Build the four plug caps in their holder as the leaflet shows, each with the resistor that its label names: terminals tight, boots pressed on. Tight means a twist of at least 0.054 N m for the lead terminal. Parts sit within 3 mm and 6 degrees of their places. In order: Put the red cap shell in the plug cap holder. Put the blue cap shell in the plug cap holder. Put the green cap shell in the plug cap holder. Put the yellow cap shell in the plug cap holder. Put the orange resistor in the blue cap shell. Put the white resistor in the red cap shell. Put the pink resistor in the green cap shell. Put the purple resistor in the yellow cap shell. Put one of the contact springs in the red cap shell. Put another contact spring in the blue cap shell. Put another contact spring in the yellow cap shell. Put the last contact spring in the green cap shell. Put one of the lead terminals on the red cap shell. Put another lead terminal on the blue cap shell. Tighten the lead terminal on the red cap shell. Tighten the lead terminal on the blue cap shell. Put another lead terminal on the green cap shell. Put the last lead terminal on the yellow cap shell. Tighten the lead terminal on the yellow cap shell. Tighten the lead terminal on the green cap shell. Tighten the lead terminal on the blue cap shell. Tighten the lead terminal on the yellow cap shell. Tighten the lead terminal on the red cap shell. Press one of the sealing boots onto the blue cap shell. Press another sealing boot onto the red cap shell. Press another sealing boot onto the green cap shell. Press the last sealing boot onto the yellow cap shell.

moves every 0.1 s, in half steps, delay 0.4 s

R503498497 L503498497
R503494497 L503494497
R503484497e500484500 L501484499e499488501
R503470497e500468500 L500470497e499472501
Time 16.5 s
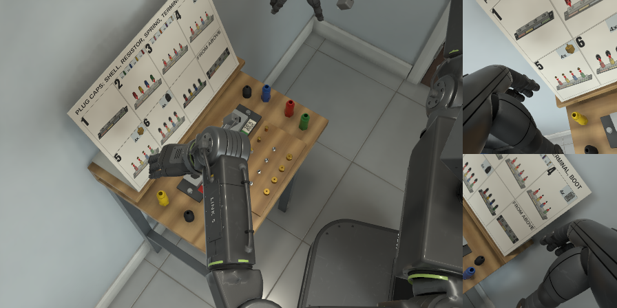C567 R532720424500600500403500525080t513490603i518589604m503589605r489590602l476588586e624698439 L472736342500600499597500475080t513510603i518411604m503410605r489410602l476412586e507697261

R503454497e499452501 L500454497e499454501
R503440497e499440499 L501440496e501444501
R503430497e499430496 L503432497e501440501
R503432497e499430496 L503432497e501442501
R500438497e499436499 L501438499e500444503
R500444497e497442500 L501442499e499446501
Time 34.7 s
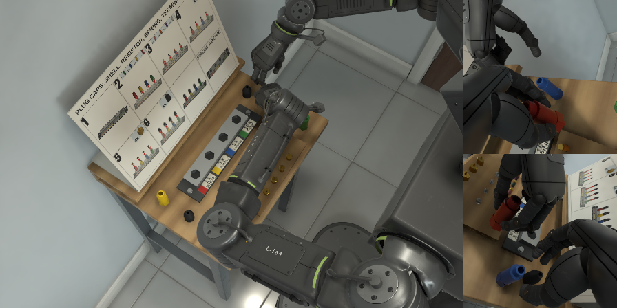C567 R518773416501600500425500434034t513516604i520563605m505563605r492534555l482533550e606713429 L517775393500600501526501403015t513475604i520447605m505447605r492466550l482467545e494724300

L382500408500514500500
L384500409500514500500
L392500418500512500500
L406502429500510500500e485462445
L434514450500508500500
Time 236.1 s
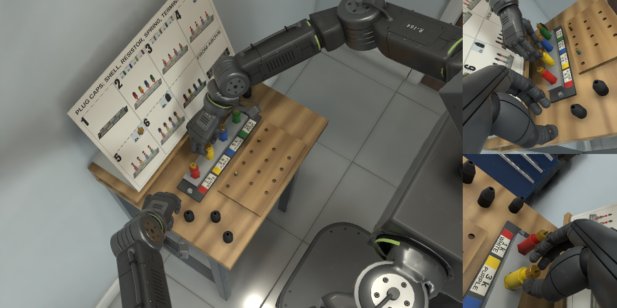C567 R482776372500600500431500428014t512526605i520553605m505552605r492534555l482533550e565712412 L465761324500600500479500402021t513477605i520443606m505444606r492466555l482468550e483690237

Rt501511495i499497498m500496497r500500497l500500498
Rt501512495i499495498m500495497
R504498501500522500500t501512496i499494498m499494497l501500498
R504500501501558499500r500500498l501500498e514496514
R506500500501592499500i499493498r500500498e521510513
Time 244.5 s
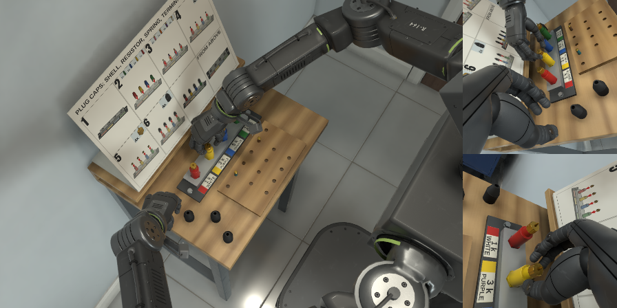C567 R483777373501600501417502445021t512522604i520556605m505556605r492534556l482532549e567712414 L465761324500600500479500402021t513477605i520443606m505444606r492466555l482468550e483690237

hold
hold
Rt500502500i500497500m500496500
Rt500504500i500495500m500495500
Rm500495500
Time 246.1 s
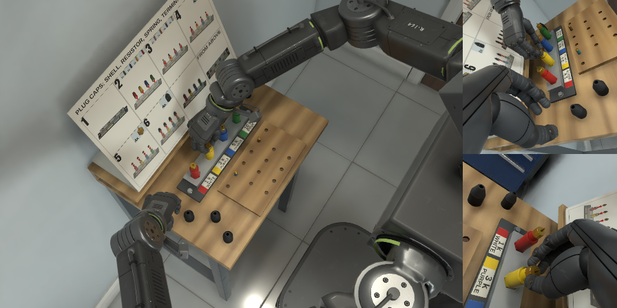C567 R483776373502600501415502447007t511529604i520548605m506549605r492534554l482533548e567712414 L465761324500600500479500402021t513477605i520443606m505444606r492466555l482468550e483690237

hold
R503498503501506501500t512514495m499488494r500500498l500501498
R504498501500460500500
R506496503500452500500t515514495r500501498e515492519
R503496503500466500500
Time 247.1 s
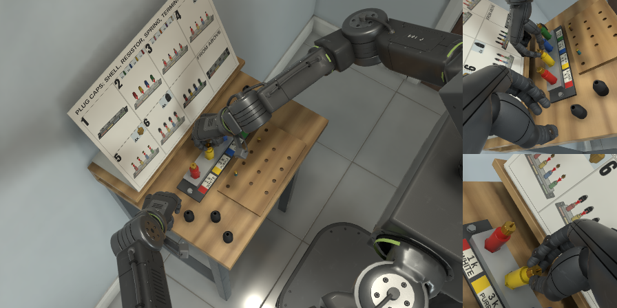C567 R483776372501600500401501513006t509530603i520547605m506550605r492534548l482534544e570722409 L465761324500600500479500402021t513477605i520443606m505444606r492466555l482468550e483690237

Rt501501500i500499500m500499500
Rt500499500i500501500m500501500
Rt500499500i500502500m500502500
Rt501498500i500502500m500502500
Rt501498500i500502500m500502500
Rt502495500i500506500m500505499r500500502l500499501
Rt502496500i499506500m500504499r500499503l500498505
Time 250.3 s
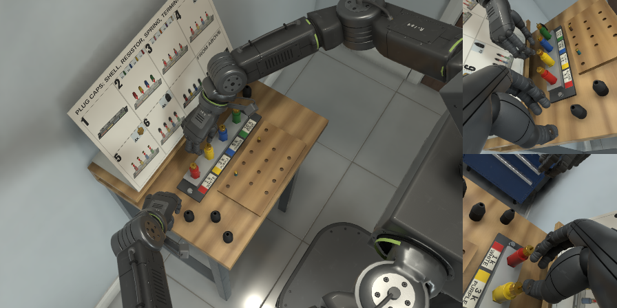C567 R479768367501600500430500428021t512523604i520556605m505557605r492533555l482533549e562711410 L465761324500600500479500402021t513477605i520443606m505444606r492466555l482468550e483690237

R500532497
R503520500
hold
hold
hold
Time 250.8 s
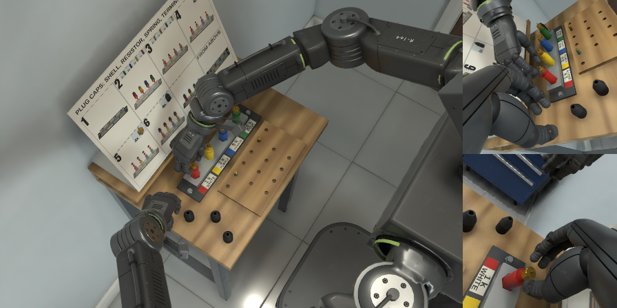C567 R474775360501600500431501428021t512523604i520556605m505557605r492533555l482533549e557714402 L465761324500600500479500402021t513477605i520443606m505444606r492466555l482468550e483690237

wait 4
R503496503
hold
hold
R503498500
hold
hold
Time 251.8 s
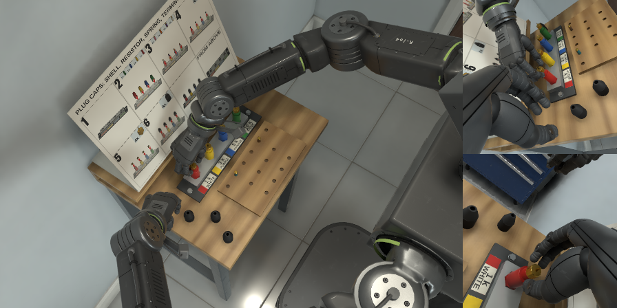C567 R474776360500600500431501428021t512523604i520556605m505557605r492533555l482533549e557715402 L465761324500600500479500402021t513477605i520443606m505444606r492466555l482468550e483690237

Rt500505500i500496500m500496500
hold
Rt500505500i500496500m500496500
Rt500505500i500496500m500495500
Rt500504500i500496500
Rt501500500i500501500m500496500
R504500501500522500500t501507498i499497499m500498499
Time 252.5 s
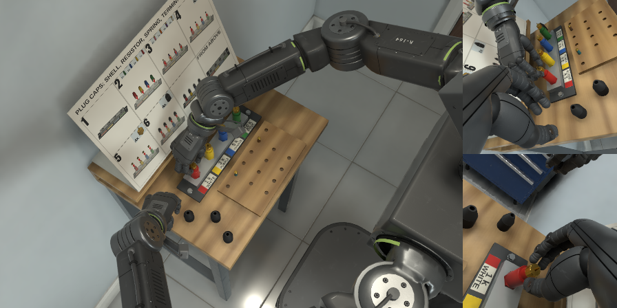C567 R474776360500600500431501428014t512527604i520553605m505553605r492533555l482533549e557715402 L465761324500600500479500402021t513477605i520443606m505444606r492466555l482468550e483690237

R504500499500560500500t502514495i499494498m499496498r500500498l500500498
R506500497500596500500e518506516
R506498494499620501500t502514495i499493498m500495497r500500497
R503498494500634503500t503514495i498492497m500494497l500500498
R500496497500642506500t505514495i498491497m500493497r500500498
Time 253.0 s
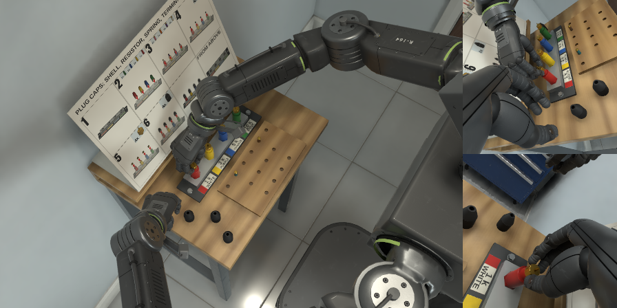C567 R474776360501600501426501433009t512529605i520551605m506550605r492533555l482533549e558714403 L465761324500600500479500402021t513477605i520443606m505444606r492466555l482468550e483690237

R499496499500630506500m499492496r500500498l500500498e478542437
R500496500501590504500t508514495r500500498l500501498
R503496500503540503500t510514494r500500498
R503496500501494501500
R503496500500470500500t511514495i498492497m501495498r500501498l500501498
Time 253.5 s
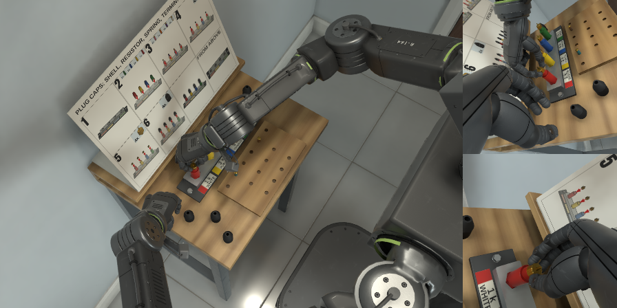C567 R474776360502600499401502514006t508532603i520550605m505551605r492533552l482533546e559722399 L465761324500600500479500402021t513477605i520443606m505444606r492466555l482468550e483690237

R503496500500472500500
hold
hold
R503498500500498500500t510514494i498490496r499501499
hold
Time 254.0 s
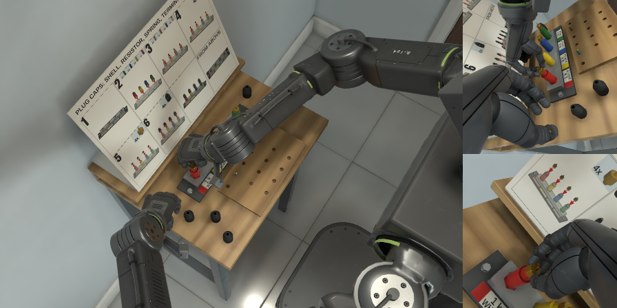C567 R474776360500600500405500530004t509532603i520550605m505548604r492534549l482535544e558722398 L465761324500600500479500402021t513477605i520443606m505444606r492466555l482468550e483690238

R503498500
Rt509513495m499496498r500501500
Rt504506498i498496498m500498499
Rt500499500i500501500m500501500r500499500
Ri500501500r500499500
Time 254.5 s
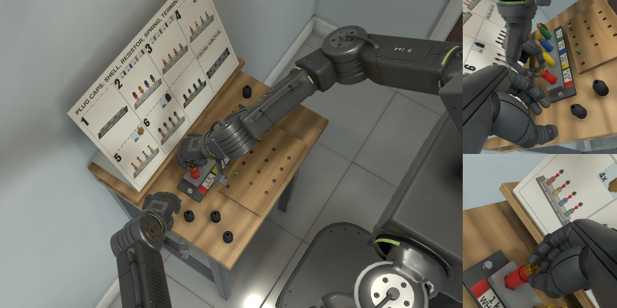C567 R474776360500600500403500526004t510532603i521551605m505548604r492535547l482535543e559722398 L465761324500600500479500402021t513477605i520443606m505444606r492466555l482468550e483690237

Rt501498500i500501500m500502500
Rt501498500i500502500m500503500
Rt501496500i500504500m500504500
Rt502494501m500505501r500500503l500499503
Ri499502500m500504501r500499503
Rt502496501m500503501r500499506l500498505
Rl500500503
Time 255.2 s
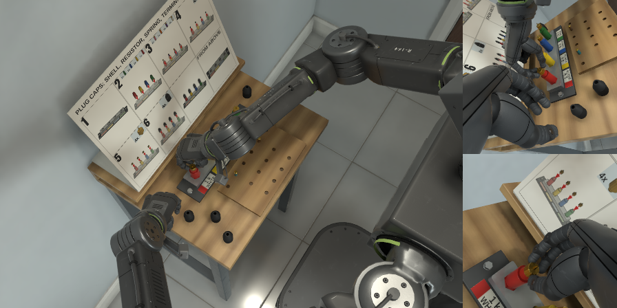C567 R474776360500600500403500526010t510529603i521554605m505551604r492535547l482535543e559722398 L465761324500600500479500402021t513477605i520443606m505444606r492466555l482468550e483690237

R503498500500472500500
R503498500500434500500r500500502l500500501
R503498503500400500500
R503498503500384500500l501499502
R501496504499380501500
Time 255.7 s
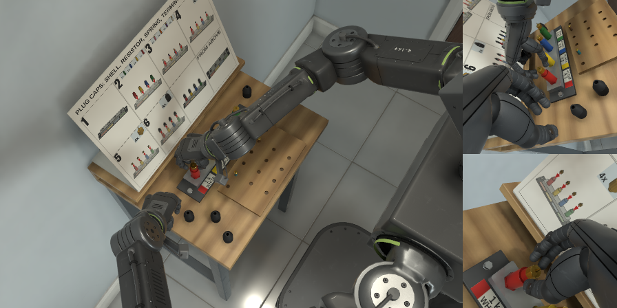C567 R474776360500600500403500525020t512523604i520556605m505556605r492533554l482534548e559722399 L465761324500600500479500402021t513477605i520443606m505444606r492466555l482468550e483690237

R499494504497380503500
R499492501496408504500
R499492499496444504500
hold
hold
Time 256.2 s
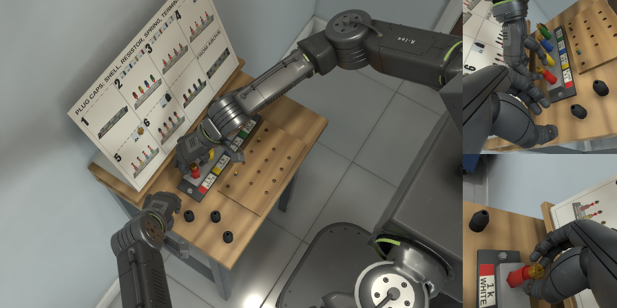C567 R475777360502600502411502454021t512523604i520556605m505556605r492533555l482533550e558715404 L465761324500600500479500402021t513477605i520443606m505444606r492466555l482468550e483690237

hold
hold
Rt501504500i500497500m500497500
Rt501505500i500496500m500496500
Ri500495500m500496500
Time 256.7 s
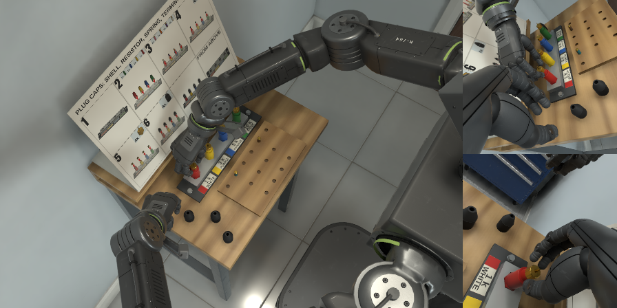C567 R474776360500600500431500428021t512523604i520556605m505556605r492533555l482533550e557715402 L465761324500600500479500402021t513477605i520443606m505444606r492466555l482468550e483690237

Rt500504500i500495500m500496500
Rt500504500i500495500m500496500
Rt500501500i499500500m499500500
Rt501508497i499497498m500498498r500501499l500500499
Rt501515494i499494497m500495497r500500498l500500498
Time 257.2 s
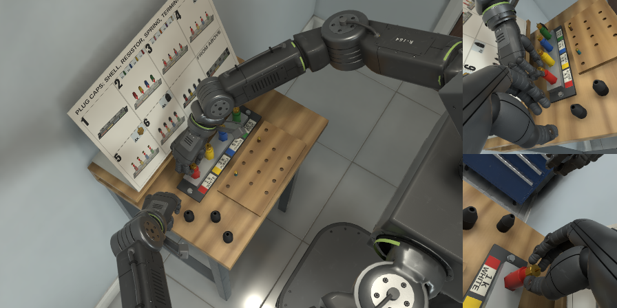C567 R474776360500600500431500428011t513527605i520551605m505551605r492533555l482533550e557715402 L465761324500600500479500402021t513477605i520443606m505444606r492466555l482468550e483690237

R503498500500510500500t502517493i499492497m500492497r500500497
R504498501500540500500l501500498
R506500500501574499500i498491497r500500498l501500498
R506500500501604499500m499492496r500500498e517516509
R504498499500624500500r500500498l500500498
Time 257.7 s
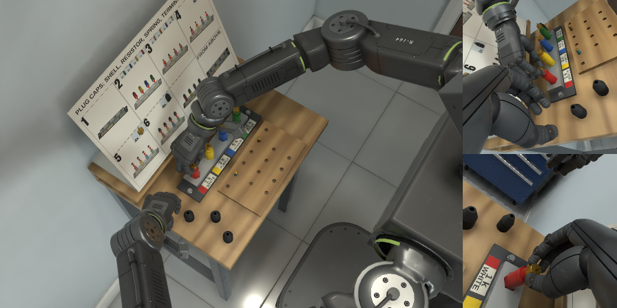C567 R474776360500600500430500429007t513531604i520550605m505550604r492534553l482533548e557715402 L465761324500600500479500402021t513477605i520443606m505444606r492466555l482468550e483690237

R501498499500640503500
R500496500500642506500t506514495i498494498m500490496r500500498l500500498
R501496501500606506500
R501496501501554504500t510514495r500501498l500501498
R503496503501494501500
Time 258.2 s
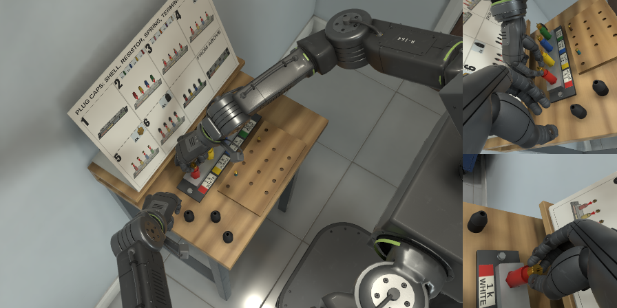C567 R475776360503600500400503492005t508531603i520548604m504551605r492533550l482533546e559719402 L465761324500600500479500402021t513477605i520443606m505444606r492466555l482468550e483690237

R503496503503454500500t513515495m500490495e505480526
R503496503500454500500
R503496503500472500500t513515494r499501499l500501499
hold
R503496500500496500500
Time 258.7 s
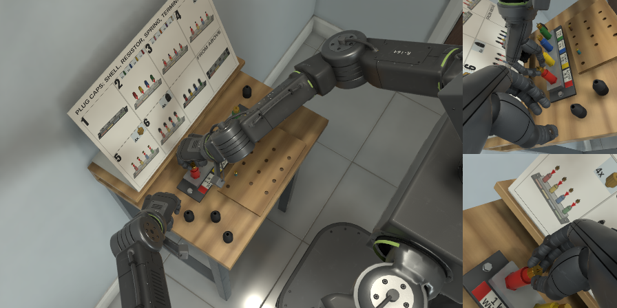C567 R474776360500600500403500525005t507531603i520547604m505550605r492534548l482534543e559723398 L465761324500600500479500402021t513477605i520443606m505444606r492466555l482468550e483690238

hold
hold
Rt506508498i499496499m500495498r500501500
Rt499500500i500499500m500499500r501500500
Rt500499500i500501500m500501500r500499500
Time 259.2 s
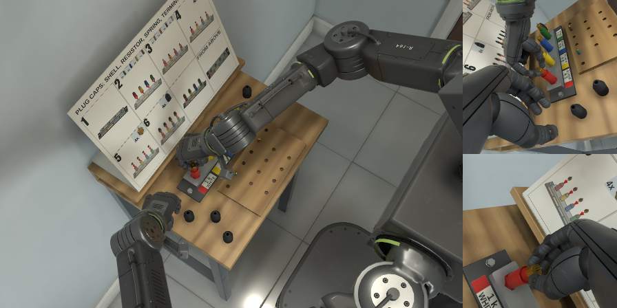C567 R474776360500600500401500512006t509531603i520549605m505550605r491535547l482535542e559721400 L465761324500600500479500402021t513477605i520443606m505444606r492466555l482468550e483690237

Rt500499500i500502500m500502500r500499500
Rt501498500i500502500m500502500r499500500
Rt501498500i500503500m500503500
Rt501496500i500504500m500503500
Ri500503500r500500501l500500501
Rt502497500l501498502
